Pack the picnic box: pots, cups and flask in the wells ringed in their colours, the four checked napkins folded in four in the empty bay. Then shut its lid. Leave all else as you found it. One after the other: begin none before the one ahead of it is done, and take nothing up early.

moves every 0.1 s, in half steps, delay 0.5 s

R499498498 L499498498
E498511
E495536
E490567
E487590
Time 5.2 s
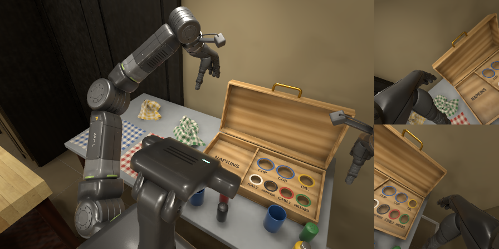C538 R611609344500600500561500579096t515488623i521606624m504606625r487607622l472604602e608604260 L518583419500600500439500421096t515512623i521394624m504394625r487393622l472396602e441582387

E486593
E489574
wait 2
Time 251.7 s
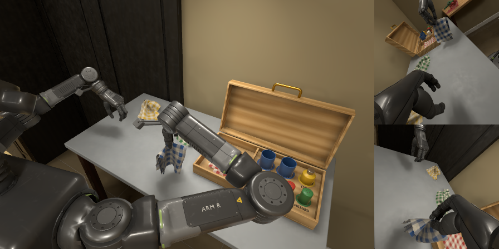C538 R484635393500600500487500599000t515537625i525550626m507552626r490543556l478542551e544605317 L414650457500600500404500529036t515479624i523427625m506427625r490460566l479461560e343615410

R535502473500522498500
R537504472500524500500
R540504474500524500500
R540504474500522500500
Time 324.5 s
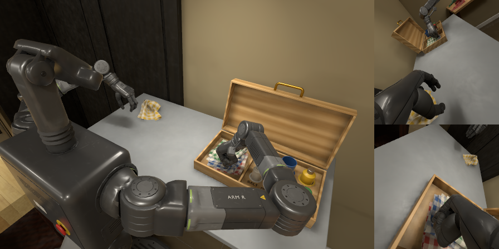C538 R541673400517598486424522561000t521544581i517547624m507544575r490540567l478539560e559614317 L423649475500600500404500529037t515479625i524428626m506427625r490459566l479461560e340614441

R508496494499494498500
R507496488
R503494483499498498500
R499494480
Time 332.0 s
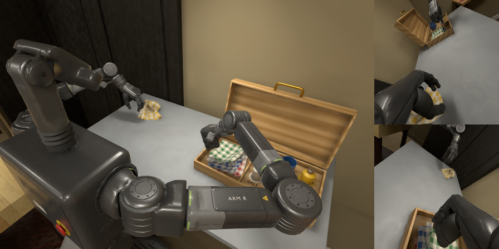C538 R520652407500600500435500576000t521544581i517547624m507544575r490540567l478539560e559610315 L429656487500600499402500522038t515480625i524427626m506426625r490459566l479461560e348617445

R434500521500488500500 L505532506
R448500516500490500500 L503526501
R465502510501492502500 L502518499
R477500507501494502500 L501510497
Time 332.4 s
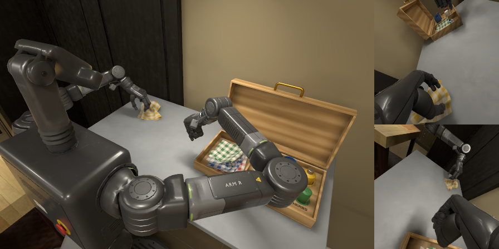C538 R503646415500600500427500568000t521544581i517547624m507544575r490540567l478539560e558608330 L434664496500600500401500517039t515480625i524427626m506426625r490459566l479461560e357620448

R489498501
R496498497
hold
hold
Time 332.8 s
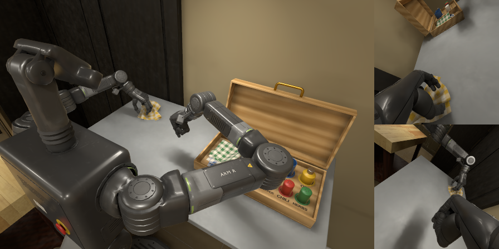C538 R490646419500600500421501561000t521544581i517547624m507544575r490540567l478539560e554607342 L436670497500600500401500515039t515480625i524427626m506426625r490459566l479461560e360623448

hold
hold
R503498496
hold
hold
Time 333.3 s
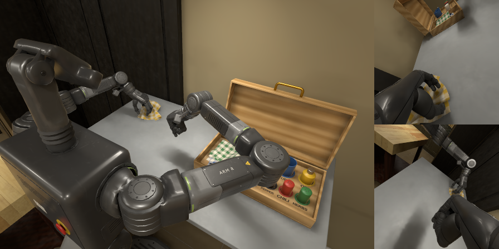C538 R488646420500600500420500560000t521544581i517547624m507544575r490540567l478539560e553608345 L436671497500600500401500515039t515480625i524427626m506426625r490459566l479461560e360624448

hold
Rt500500501i500504501
Rt499498516i498518504m499501511
Rt497482538i500537505m498513534
Rt495454541i504550501m499544548l501500500
Rt495450526i504542497m501557537
Rt497462506i506524496m502543516
Rt499483498i504511497m501524501
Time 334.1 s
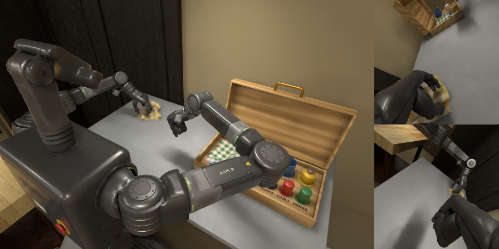C538 R488646420500600500420500560000t521544581i517547624m507544575r490540567l478539560e553608344 L436671497500600500401500515039t515480625i524427626m506426625r490459566l479461560e360624448

Rt500493498m500511499
Rt500497499
R499498498t500504501i500496501m500495500 L501500497
R496500500t500510501i500490501m500488500 L501506497
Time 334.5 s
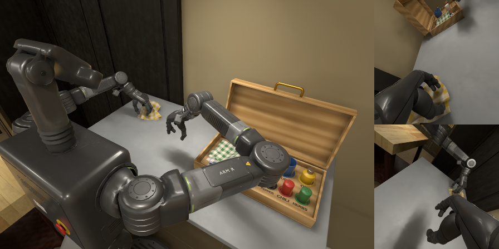C538 R488646420500600500420500560067t516506626i520595627m505581624r490540567l478539560e553608344 L436671497500600500401500515039t515480625i524427626m506426625r490459566l479461560e360624448

R490502503500498500500t500515501i500488501m500488500 L501512497
R485504505500496500500t500512500i500489500m500488500 L502516499
R481504507500496500500t499511500i500490500m500488500 L502516499
R485502505502496499500t499512500i500490500m500488500 L501516497
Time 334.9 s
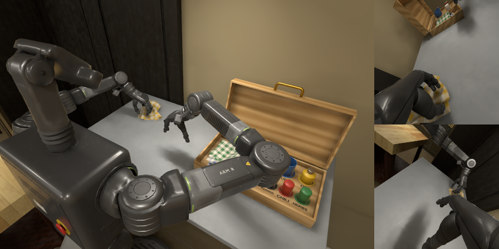C538 R488646420500600500420500560096t515489623i524605624m506606625r490540567l478539560e553608344 L436671497500600500401500515039t515480625i524427626m506426625r490459566l479461560e360624448

R490500503t500513500i500490500m500488500 L501514497
R494500501500498500500t500511500i500490500m500490500
Rt500502500i500496500m500495500
R501498497t500502500i500495500m500497500
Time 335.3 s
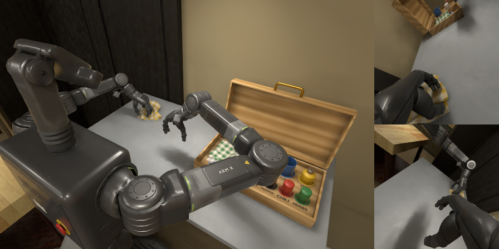C538 R486647421500600500419500559075t516503625i523592626m506592625r490540567l478539560e552608346 L436674497500600500401500515039t515480625i524427626m506426625r490459566l479461560e361625447

Rt500500499i500498500r500500499 Li500499500
Rt500506499i500496499m500497499r500500498l501501499 Lt501500500
Rt501500500i500498500m500499500r500500499l501500500 Li499498500
Rt500504500i500497500m500498500l501500500 L497502495t501503500i499496500m500497500
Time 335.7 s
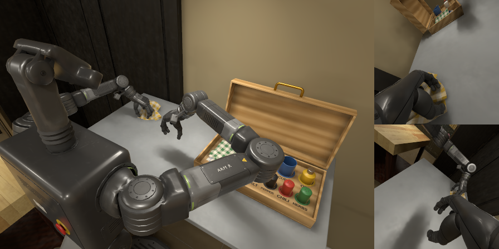C538 R484648422500600500418500557047t515517625i523580626m506577625r490540567l478539560e551609349 L436677497501600500401501515038t515480625i524427626m506426625r490459566l479461560e361626447

R499498498t500500501i500499500m500500501r500500501 L494502487501504502500t501509499i499489499m500492500
R497498499m500501500 L489502478499506503500t501517499i500482499m500487500
R496500500t500499500i500501500 L488502470498508501500t501523499i500476498m500482500
R494500501 L483500466500510500500t500519500i500477498m500477500e472496493
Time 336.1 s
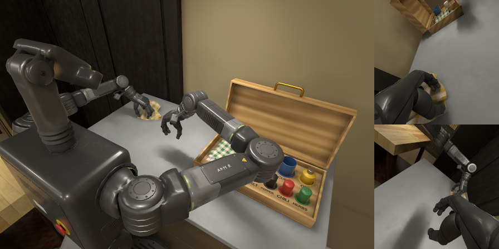C538 R484648422500600500418500557039t515520624i523574625m506573625r490540565l479539559e551609349 L436677497501600500401501515039t515480625i524427625m506426625r490459566l479461560e361626447

R492502502500498500500 L482500462500512500500t499509500i500490500m500480499e469494491
R492500502 L482500462499512503500i501500501m500485498
R490502503500496500500 L484500463499512503500i501505502m500493499
R488502503 L485498465500512500500m500498500
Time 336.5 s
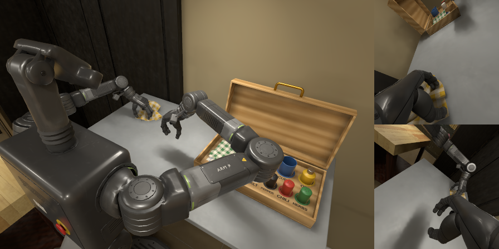C538 R483648422500600500418500557038t515520625i523573625m506573625r490540566l479539559e551609349 L435677495500600500402500518062t516492624i523413625m506417625r490459566l479461560e360626447

R488502503 L484498463500512500500i500503501m500504501
R487502506502498499500 L482500464500510500500m500508501
R486504507502496499500e492498515 L484500463500510500500i500502500m500508501
R484504508500496500500e492498515 L485500465500510500500i500502500m500506501
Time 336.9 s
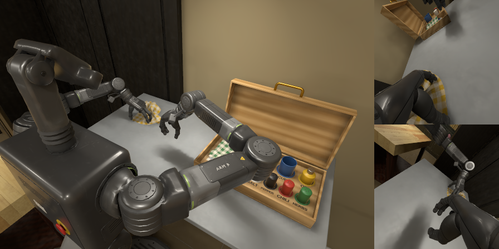C538 R482648423500600500417500556039t515520624i523574626m506574625r490540566l479539559e550609351 L431677488500600500403500526094t515505624i523399624m506394624r490459566l479461560e354625445

R486504507501496502500e493500512 L485500465499512503500m500504501
R485504505501496502500 L486500462499512503500m501503501
R488502503 L486500462499510503500i500499500m501503501
R490502503500498500500 L484500463500510500500
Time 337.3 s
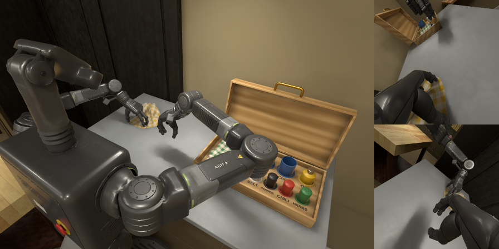C538 R479649425500600500416500554039t515520624i523574626m506574625r490540566l479539559e549610353 L428677481500600500406500533090t515505624i523401625m506398624r490459566l479461560e348625443

R490502503 L484502463500510500500
R490500503500496500500 L487502464501510502500
R492500502 L487502464499512503500
R496500502 L487502464499512503500m501500500
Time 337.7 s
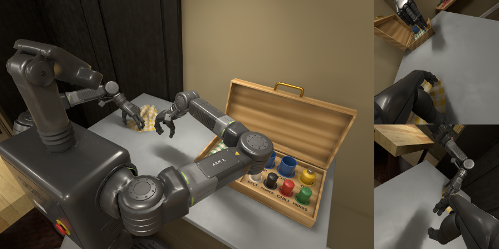C538 R476650427500600500415500552039t515520624i523574626m506574625r490540566l479539559e547609356 L425677474500600500409500541088t515505624i523403625m506402625r490459566l479461560e344625441

R498500501 L489502468499510503500m500499500
R497498499 L490502474501506502500
hold
hold
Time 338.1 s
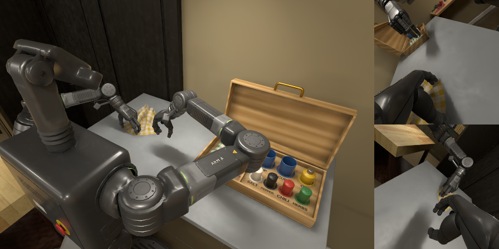C538 R473651428500600500414500550039t515520624i523574626m506574625r490540566l479539559e545610358 L422677467501600501412500547088t515505624i523402625m506403625r490459566l479461560e339624438

L499500498m501499501
hold
hold
L501502497
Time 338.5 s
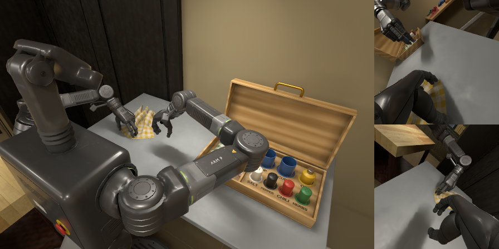C538 R473651428500600500414500550039t515520624i523574626m506574625r490540566l479539559e545610359 L420677461501600500415501552088t515505624i523402625m506402625r490459566l479461560e336623436

hold
hold
L499492498501502502500
L497482499
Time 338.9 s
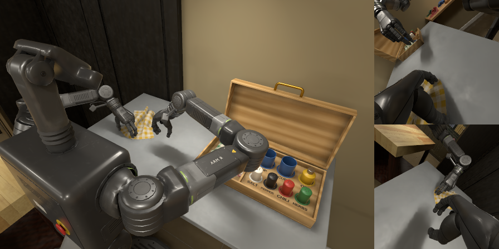C538 R473651428500600500414500550039t515520624i523574626m506574625r490540566l479539559e545610359 L419677461501600500415501552088t515505624i523402625m507402626r490459566l479461560e336623436

L498474501501502502500m500500499
L500476500
L502484499500502500500
L501492497
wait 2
R493502504500496500500t500503500i500497500m500498500 L499496498t500495500i500503500m499503500
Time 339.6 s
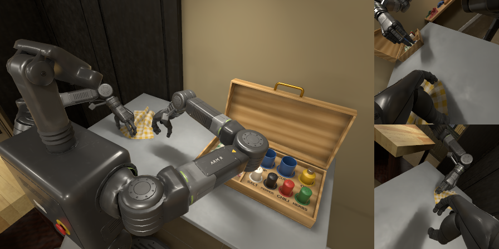C538 R473651428500600500414500550039t515520624i523574626m506574625r490540566l479539559e545610359 L419674461500600500415500553088t515505624i523402625m507401626r490459566l479461560e336622436

R486504511500492500500i500498500m500499500 L498496501500502500500t500489500i500508500m499509500
R473508522500488500500t500507499i500496499m500497499r500500498l500500499 L497494504500506500500t500486500i500512500m500513500e504492505
R464510531500484500500t500499500i500499500m501500500r501500500l500500501 L495492504500508500500t500486500i500512500m500513500
R456514537502480499500t500503500i500498500m500498500r500500499l500501500 L495490507500508500500t500487500i500512500m500512500
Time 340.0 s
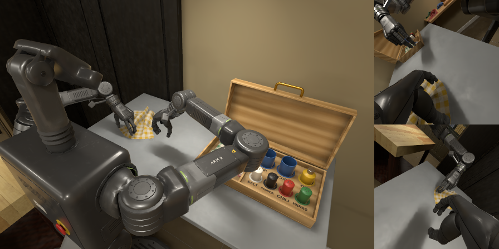C538 R473651428500600500414500550039t515520624i523574626m506574625r490540566l479539559e545610359 L419672461500600500416500554088t515505624i523402625m507401625r490459566l479461560e336622436

R451516542502480499500t500499501i500500501m500499501r500500501l500500501 L492490506500510500500t500489500i500512500m500512500
R448516543500478500500t500502500i500499500m500499500 L493490508500512500500t500497500i500501500m500501500
R449518545501478502500t500499500i500501500m500499500 L493492508500514500500t501494500i500502500m500502500r500500498l500500498
R449520542503476501500 L491494509500514500500t500499500i500503500m500503500r500501500l501500500
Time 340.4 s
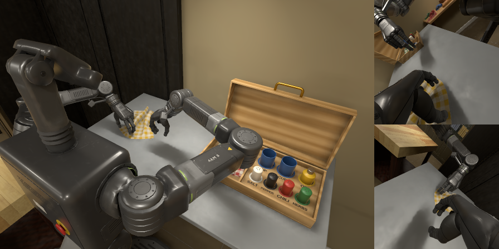C538 R469653432500600500410500544032t515525624i523570625m506572625r490540565l479539559e542611363 L418672462500600500417500556066t515493624i523412625m506412625r490459566l479461560e336621437

R450524540502476499500 L491496509500514500500i500503500m500502500
R450528540502476499500e423502547 L493498508501514502500t500495499i500505499m500504499r500500499l500500499
R453532536500478500500e423492542 L494500505501512502500t500501500i500501500m500500501r500500501l500500501
R461536530502480499500e425498534 L494502505500510500500t500497500i500502500m500502500r500499500l500500499
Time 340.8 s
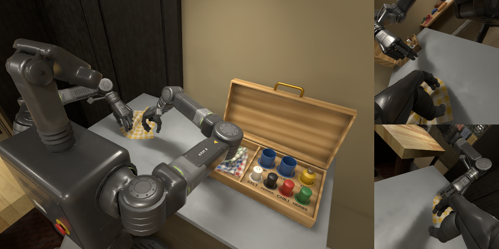C538 R458656441500600499405500530031t515525624i523570626m506571625r490540566l479539560e531614374 L417670464500600499422500563046t515483624i523422626m506422625r490459566l479461560e338620438

R471536523502484499500e434510523 L495500503502508499500t500502501i500500501r500500501l500500501
R483534511500488500500e453516514 L496500502m500501500
R493524504 L499500498501504502500
R499512498503498501500
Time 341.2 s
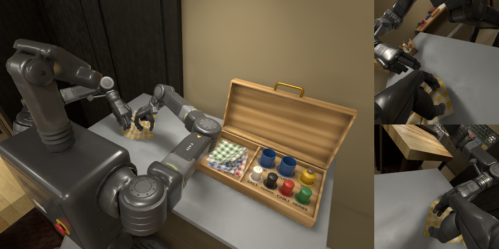C538 R447663450500600500401500513032t515524624i523571626m506570625r490540566l479539560e515617384 L415670467500600500429500570038t515479624i523426625m506425625r490460565l479461559e340621439

L501496497i500500499
hold
R499496498
hold
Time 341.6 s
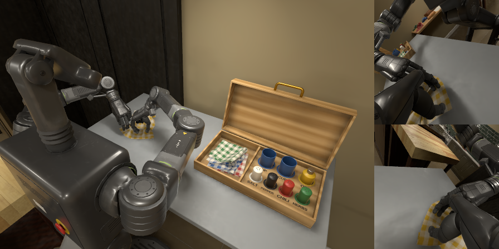C538 R442670455500600499400500502032t515524624i523571626m506570625r490540566l479539560e502618390 L414671468500600500432500574039t515480625i523426626m506426625r490460566l479461560e341621440

R499500498 L501502497
R501506497 L501506497
R498510496500502500500 L501510497
R498512496 L501512497
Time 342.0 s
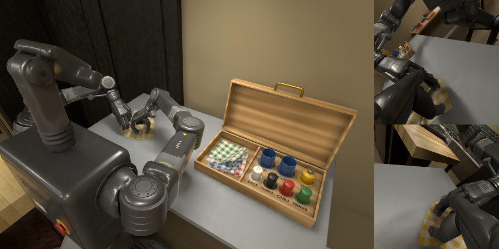C538 R442671455500600500400500501032t515524624i523571626m506570625r490540566l479539560e502619390 L414671468500600500433500574039t515480625i523427625m506426625r490460566l479461560e342622440

R498514496 L501514497
R498514496 L501514497
R498510496 L501510497
R499506498500502500500 L501506497
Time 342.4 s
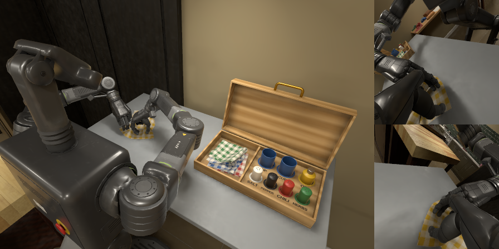C538 R442672455500600500400500502032t515524624i523571626m506570625r490540566l479539560e502619390 L414672468500600500433500574039t515480625i523426625m506426625r490460566l479461560e342622440

R499504498 L499504498
R498504496 L499504498
R499504498 L501504497
R501502497
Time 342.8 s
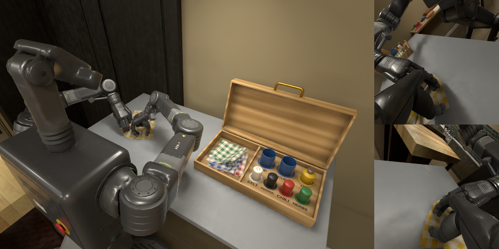C538 R441675455500600500400500502032t515524624i523571626m506570625r490540566l479539560e501621389 L414675468500600500433500574039t515480625i523426625m506426625r490460566l479461560e342623440

hold
Ri501500500
hold
Rt500502500i500497500m500498500 Lt500496499i500502500m500503500
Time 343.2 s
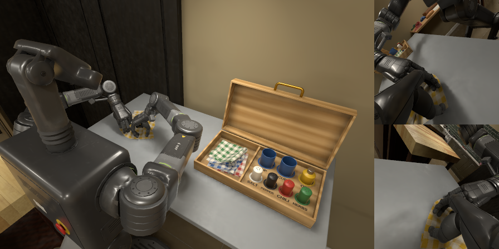C538 R441677455500600500400500503032t515523624i523571625m506570625r490540566l479539560e501622389 L414677468500600500433500574039t515480625i523426625m506426625r490460566l479461560e342624440

Rt500504500i500495500m500496500 Lt500494500i500504501m500505500
Ri500495500m500496500
Rt500504500i500495500m500496500 L499500498t500496500i500504500m500505500
Rt500504500i500495500m500496500 Lt500496500i500506500m500505500
Rt500504500i500494500m500496500 Lt500496500i500506500m500505500
Rt500504500i500494500m500495500 Lt500496500i500506500m500505500
Rt500504500i500494500m500495500 Lt500496500i500507500m500505500
